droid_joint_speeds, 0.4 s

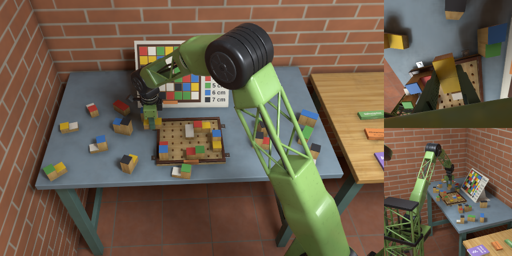R joints 5 34 99 0 47 -47, 853 -63 93, 1 0 -100, 67 -74 0, 34. Torso joints 541. Base. Camera 173 525 1074, 42 -52 -75, -77 -63 1

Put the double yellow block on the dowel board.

[0.19, 0.05, 0.16, 0.00, -0.21, -0.19, 1.00, 0.000, 0.000, 0.000, 0.000]
